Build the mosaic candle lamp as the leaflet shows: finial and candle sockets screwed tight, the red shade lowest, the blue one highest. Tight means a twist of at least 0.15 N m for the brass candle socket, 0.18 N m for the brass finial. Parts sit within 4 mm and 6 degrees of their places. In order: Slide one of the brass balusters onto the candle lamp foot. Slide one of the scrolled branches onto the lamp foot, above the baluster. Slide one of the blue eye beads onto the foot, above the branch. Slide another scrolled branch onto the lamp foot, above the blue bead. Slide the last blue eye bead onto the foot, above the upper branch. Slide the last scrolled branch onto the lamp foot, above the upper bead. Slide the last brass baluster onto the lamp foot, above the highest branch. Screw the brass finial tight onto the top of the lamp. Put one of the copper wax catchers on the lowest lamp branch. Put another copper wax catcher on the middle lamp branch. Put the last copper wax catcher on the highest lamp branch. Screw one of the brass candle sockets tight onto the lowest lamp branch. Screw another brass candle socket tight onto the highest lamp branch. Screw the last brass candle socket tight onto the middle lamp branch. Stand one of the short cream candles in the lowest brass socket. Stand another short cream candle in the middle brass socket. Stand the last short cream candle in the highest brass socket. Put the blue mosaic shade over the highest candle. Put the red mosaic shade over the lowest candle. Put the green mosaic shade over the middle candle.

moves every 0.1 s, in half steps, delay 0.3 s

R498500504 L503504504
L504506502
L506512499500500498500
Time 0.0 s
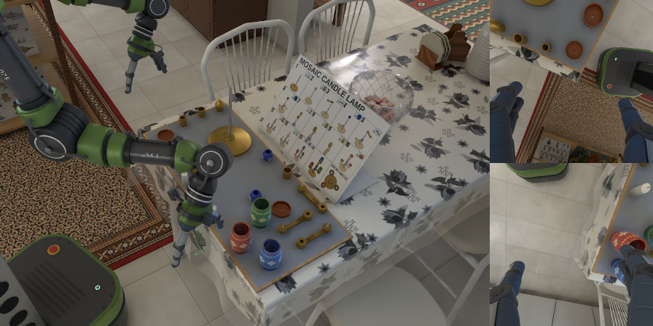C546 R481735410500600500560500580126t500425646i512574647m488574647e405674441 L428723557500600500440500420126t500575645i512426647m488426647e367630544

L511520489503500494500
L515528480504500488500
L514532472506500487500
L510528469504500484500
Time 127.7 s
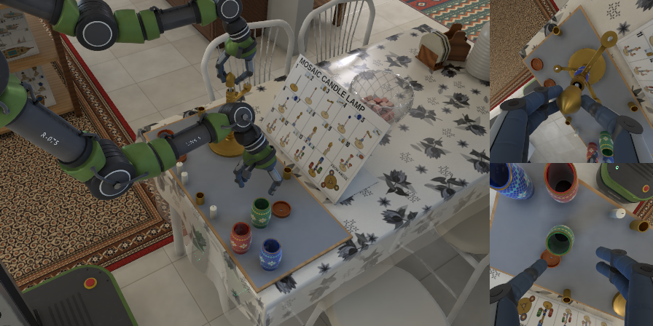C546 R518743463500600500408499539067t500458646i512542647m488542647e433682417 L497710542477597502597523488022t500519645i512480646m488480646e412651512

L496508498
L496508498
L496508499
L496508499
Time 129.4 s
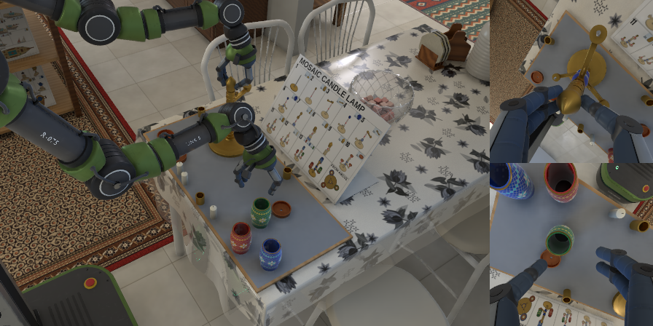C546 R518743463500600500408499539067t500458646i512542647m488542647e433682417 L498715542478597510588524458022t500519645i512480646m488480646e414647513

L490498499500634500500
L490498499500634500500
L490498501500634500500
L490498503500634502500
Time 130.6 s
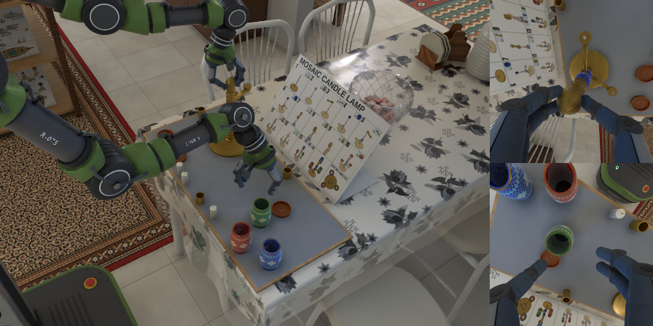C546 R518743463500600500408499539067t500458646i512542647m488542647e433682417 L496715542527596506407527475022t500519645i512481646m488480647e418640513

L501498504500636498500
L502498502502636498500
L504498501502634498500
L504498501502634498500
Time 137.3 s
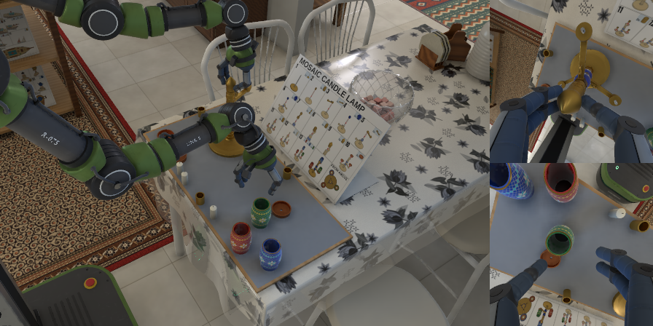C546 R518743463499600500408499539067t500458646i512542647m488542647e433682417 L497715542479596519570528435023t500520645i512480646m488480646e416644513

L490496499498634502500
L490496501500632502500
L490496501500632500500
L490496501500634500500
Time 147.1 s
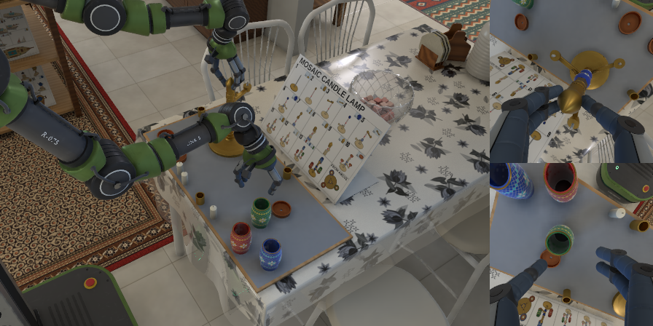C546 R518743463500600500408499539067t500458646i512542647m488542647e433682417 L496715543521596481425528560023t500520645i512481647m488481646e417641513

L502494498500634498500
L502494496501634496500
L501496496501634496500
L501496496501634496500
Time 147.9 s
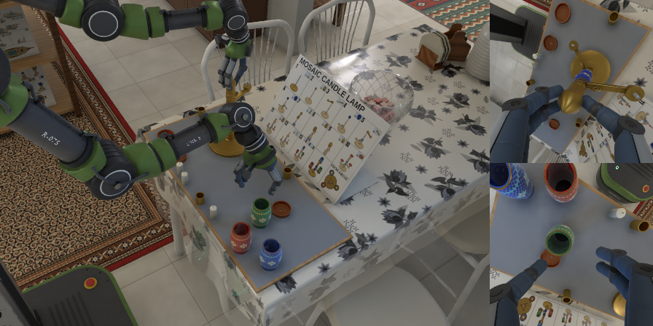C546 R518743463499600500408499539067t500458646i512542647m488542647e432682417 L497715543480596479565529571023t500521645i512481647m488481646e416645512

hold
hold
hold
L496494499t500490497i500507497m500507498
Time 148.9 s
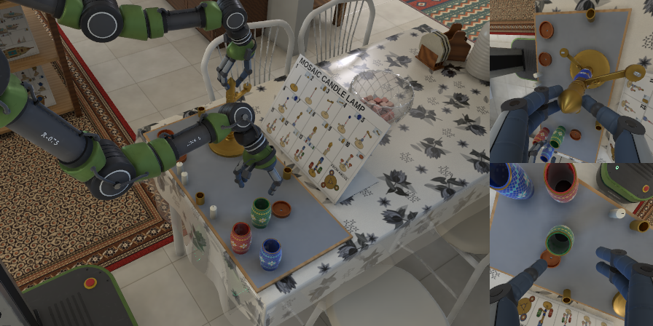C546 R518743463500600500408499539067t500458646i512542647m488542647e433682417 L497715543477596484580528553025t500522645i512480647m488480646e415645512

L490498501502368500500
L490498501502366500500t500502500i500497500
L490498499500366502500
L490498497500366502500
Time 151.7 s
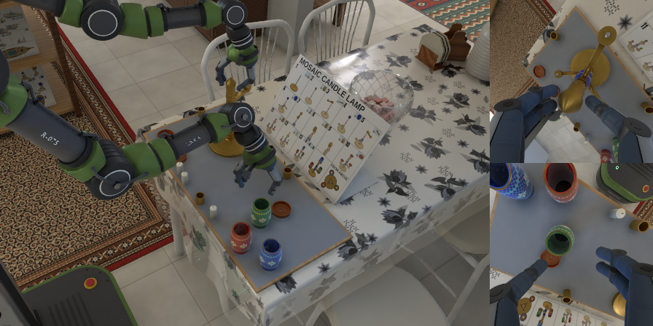C546 R518743463500600500408499539067t500458646i512542647m488542647e433682417 L497715542473596505594528481038t500528645i512473647m488473647e415645513

Lt500496500i500505499m500504500
Lt500495500i500506499m500505500
Lt500495500i500506500
Lt500495500i500505500m500505500
Lt500495500i500505500m500505500
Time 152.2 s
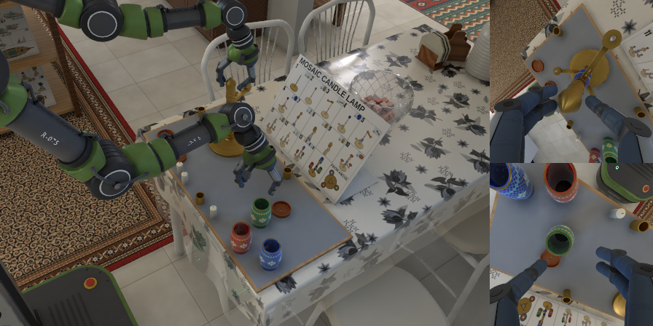C546 R518743463500600500408499539067t500458646i512542647m488542647e433682417 L498715542473596503595527487037t500528645i512473647m488474647e415645513

Lt500495500i500500499m500505500
Lt500498499i500502499m500502499
L496498498500506500500t500493497i500506498m500505498
L494498497500532500500t500489495i500511497m500508497
L495496495500562500500t500488496i500512497m500510497
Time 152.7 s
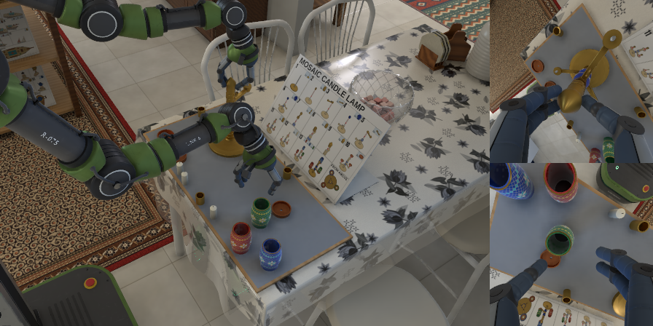C546 R518743463500600500408499539067t500458646i512542647m488542647e433682417 L498715542473596503595527487025t500521646i512478647m488479647e415645513

L493496495500596500500t500488496
L493496495500616500500i500510497
L491496495500628500500
L491496495498632498500
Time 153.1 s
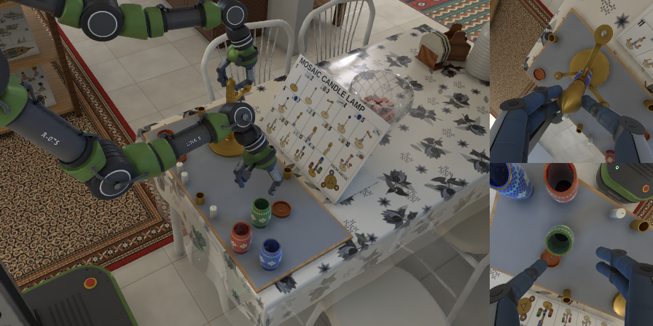C546 R518743463499600500408499539067t500458646i512542647m488542647e433682417 L497715542474596510589528465023t500520645i512480646m488480646e415645513

L490496497498634500500
L490496497498634500500
L490496499498634500500
L490496499498634500500
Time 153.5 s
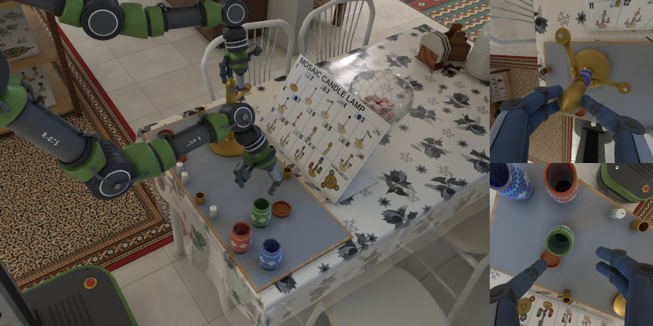C546 R518743463499600500408499539067t500458646i512542647m488542647e433682417 L497715542489596526539528412023t500520645i512480646m488481646e416644513

L490494501500634500500
L490494501500632502500
L492496503500632502500
L492496503500634502500
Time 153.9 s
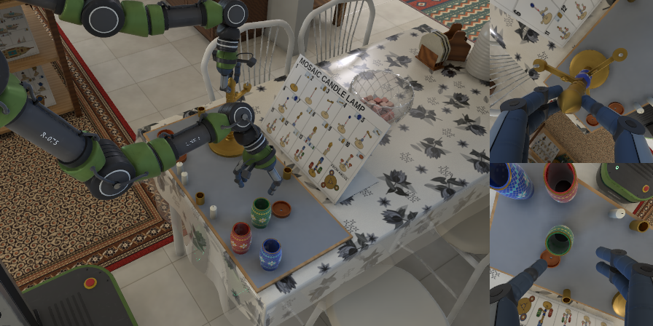C546 R518743463500600500408499539067t500458646i512542647m488542647e433682417 L496715542511596525462528412023t500520645i512480646m488481646e416643513

L494494503500634500500
L494494503502634500500
L496494503502634500500
L498496504502634500500
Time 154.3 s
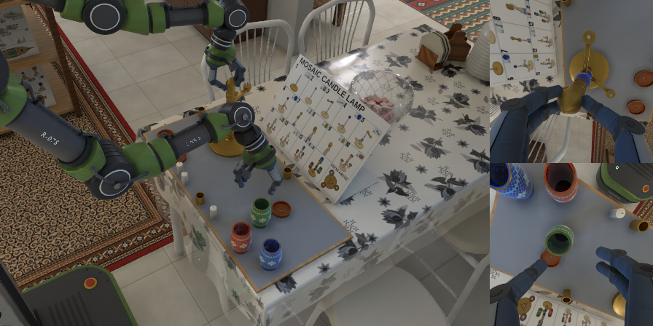C546 R518743463500600500408499539067t500458646i512542647m488542647e433682417 L496715542526596508410527467023t500520645i512480646m488481646e417641514

L498496504502634498500
L500494502502634498500
L500494502502634498500
L500496500502634498500
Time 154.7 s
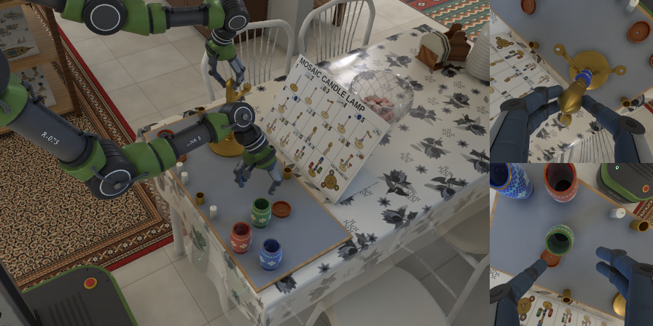C546 R518743463500600500408499539067t500458646i512542647m488542647e433682417 L496715543524596486414528543023t500520645i512480646m488481646e417641513

L502496500502634498500
L502494498502634498500
L502494498500634498500
L502496498501634496500
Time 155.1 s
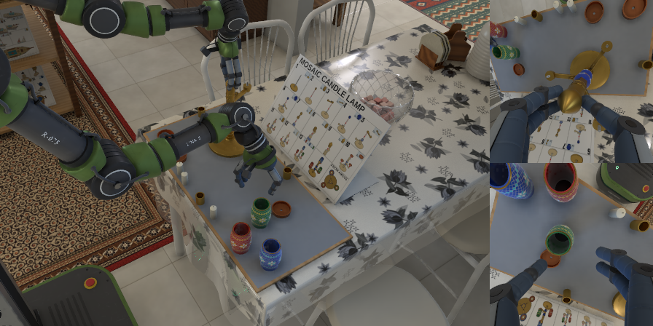C546 R518743463499600500408499539067t500458646i512542647m488542647e433682417 L497716543507596472473529592023t500521645i512480646m488481646e417643513

L502496496501634496500
L501494496501626496500
L500494498501588496500
hold
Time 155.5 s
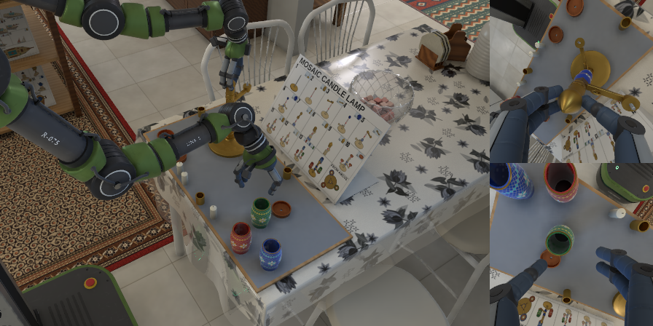C546 R518743463499600500408499539067t500458646i512542647m488542647e433682417 L497716543484596475549529582023t500521645i512480646m488481646e416644512

hold
hold
hold
L498494500500502500500t500491497i500507498m500506498
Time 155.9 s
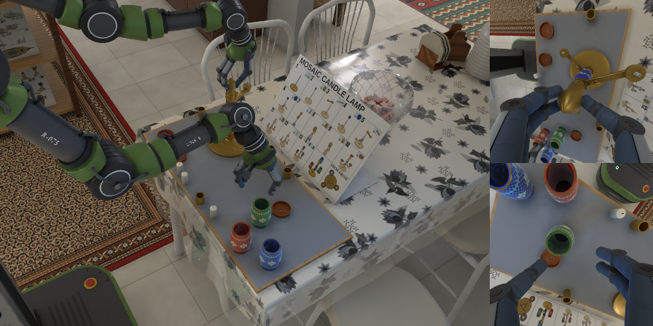C546 R518743463499600500408499539067t500458646i512542647m488542647e433682417 L497716543476596486582528550023t500521645i512480646m488481646e415645512

L496494499500496500500t500497499i500503499m500502499
L496494501500470500500t500501500i500499500m500499500
L494496503500436500500t500502500i500498500m500498500
L492496503500404500500t500503500i500497500m500497500
L492498501500382500500t500504500i500496500m500497500
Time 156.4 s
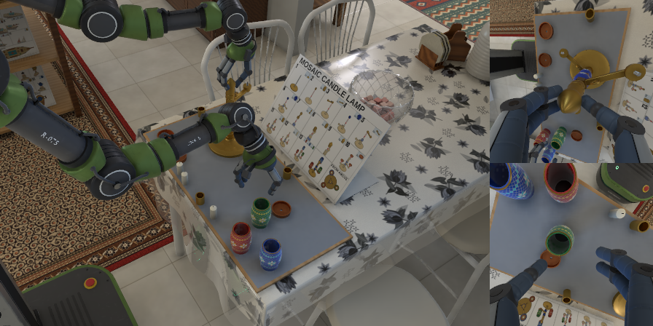C546 R518743463499600500408499539067t500458646i512542647m488542647e433682417 L497715543476596486582528550024t500521645i512480647m488480646e415645512

L490498501502372500500t500506500i500495500m500495500
L490498501502368500500t500504500m500496500
L490498499502368500500i500498500
L490498499502366500500
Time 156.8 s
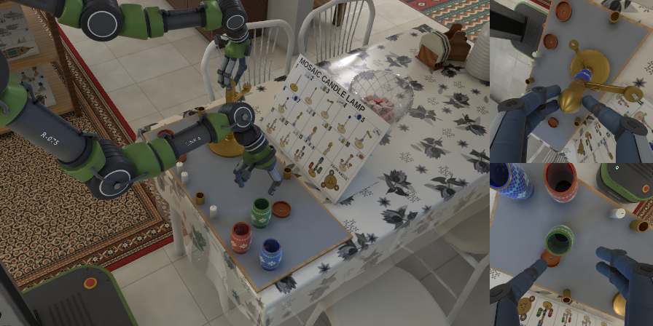C546 R518743463500600500408499539067t500458646i512542647m488542647e433682417 L497715543486596475548529583030t500524645i512477647m488477647e415645512

L490498497502366502500
L490498497500366502500
L491496495500368502500
L491496495500368502500
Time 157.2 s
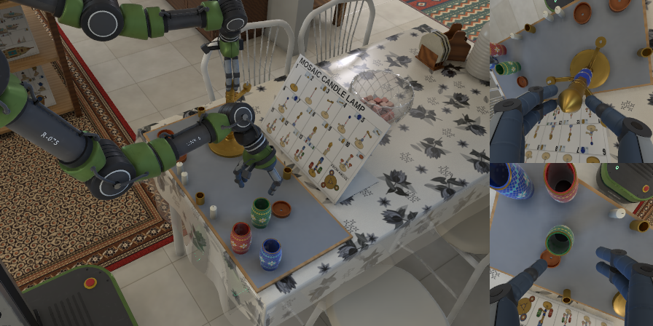C546 R518743463499600500408499539067t500458646i512542647m488542647e433682417 L497715543508596473472528592038t500528645i512473647m488473647e416644512

L491496495500368502500
L491498493500368500500
L493496493500366500500
L495498493500366502500
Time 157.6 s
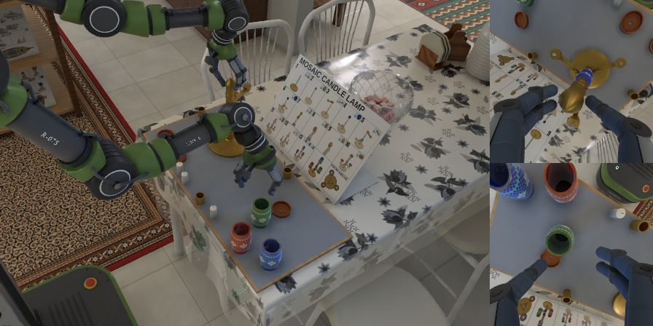C546 R518743463500600500408499539067t500458646i512542647m488542647e433682417 L497715543525596487414528542038t500528645i512473647m488473647e417642513

L497496496500366502500
L497496496500368502500
L497496496500368500500
L499498496500368500500
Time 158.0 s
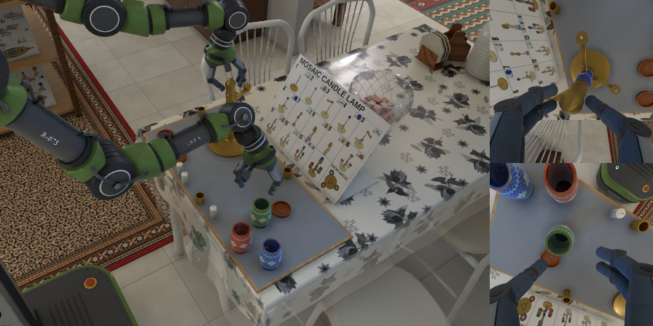C546 R518743463500600500408499539067t500458646i512542647m488542647e433682417 L497715542526596510410528466038t500528645i512473647m488473647e417641513

L499498496500366500500
L500496498500366498500
L500498498500366498500
L500498500500366498500
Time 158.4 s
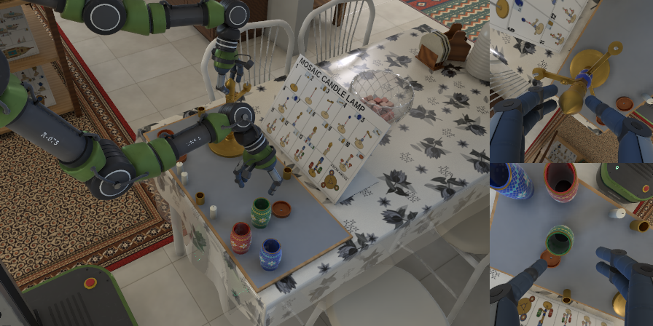C546 R518743463500600500408499539067t500458646i512542647m488542647e433682417 L497715542510596526463528411038t500528645i512473647m488473647e417641513

L500498500500368498500
L500498502500368498500
L500498502500368498500
L500498502500374498500
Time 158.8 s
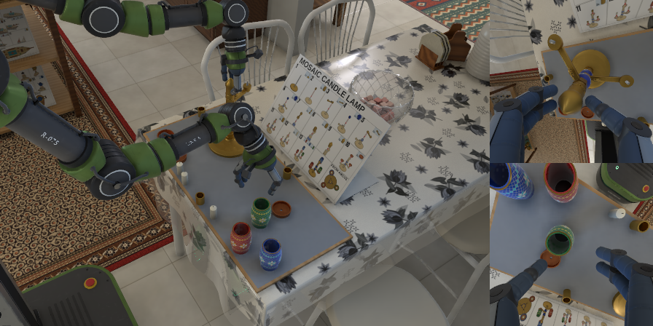C546 R518743463500600500408499539067t500458646i512542647m488542647e433682417 L497715542488596525540528413038t500528645i512473647m488473647e416643513

L498498502500412498500
hold
hold
L496498498500498500500
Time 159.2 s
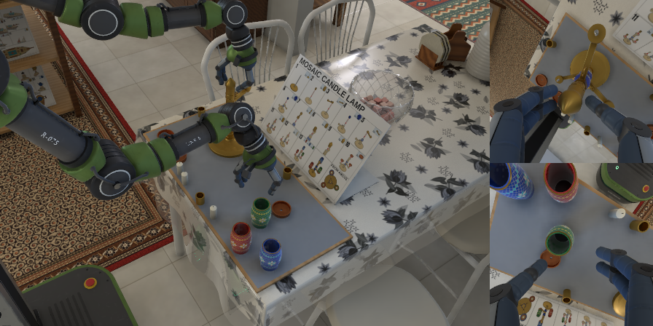C546 R518743463500600500408499539067t500458646i512542647m488542647e433682417 L497715543473596509591528469038t500528645i512473647m488473647e415644513

hold
hold
hold
Lt500497501i500505500m500505500
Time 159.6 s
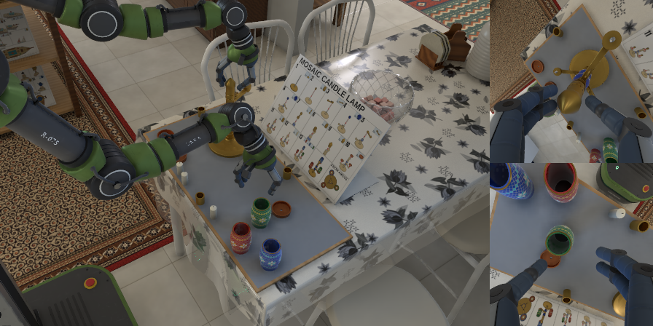C546 R518743463500600500408499539067t500458646i512542647m488542647e433682417 L498715543473596503595528487038t500528645i512473647m488473647e415645513

Lt500496501
Lt500496500i500505500m500505500
Lt500494500i500506500m500505500
Lt500494500i500506500m500502500
Li500501500m500501500
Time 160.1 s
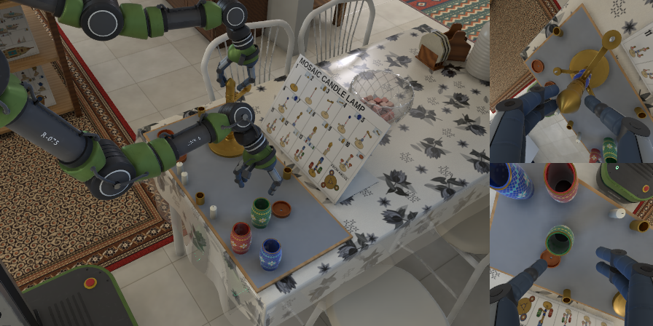C546 R518743463500600500408499539067t500458646i512542647m488542647e433682417 L498715542472596503595528487033t500526646i512476647m488476647e415645513

Lt500496499i500504499m500504499
L496498498500506500500t500488495i500511496m500512496
L494498497500532500500t500480490i500518493m500518493
L493496495500566500500t500478489i500520492m500520492
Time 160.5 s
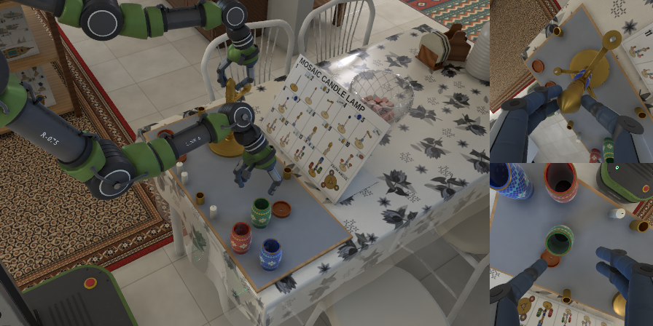C546 R518743463500600500408499539067t500458646i512542647m488542647e433682417 L498715542472596503595528487026t500521646i512479647m488477647e415645513

L493496495500602500500t500480491i500517493m500517494
L493494493500624498500t500484494i500514496m500514496
L491494495498634498500
L491494495498638500500t500481493i500515495m500516495
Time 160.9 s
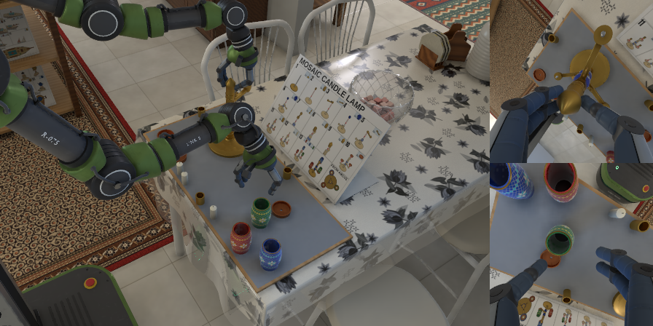C546 R518743463499600500408499539067t500458646i512542647m488542647e433682417 L497716542474596510589528464022t500519644i512481646m488480646e415645513

L490494497498638500500t500479491i500517493m500518494
L490496499498640500500t500477490i500518493
L490494501498640500500
L490494501498640500500
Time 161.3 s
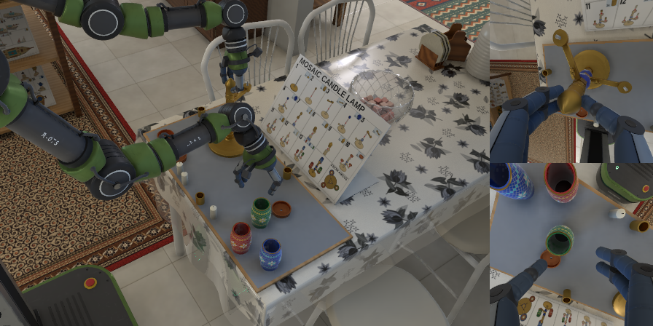C546 R518743463500600500408499539067t500458646i512542647m488542647e433682417 L497716542490596526534528410022t500520645i512481647m488480646e416644513

L490494503500638502500
L490494503500638502500
L492494503500640500500
L491494505500640500500
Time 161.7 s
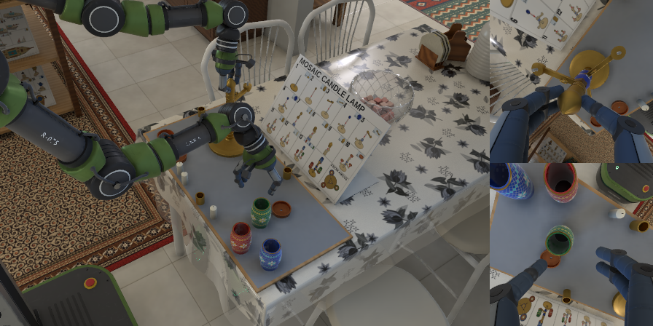C546 R518743463500600500408499539067t500458646i512542647m488542647e433682417 L497716542514596524455528415022t500520645i512482646m488480646e417642513

L493494505502638500500
L495494505502632500500
L496494503502616500500
L496494503502598500500
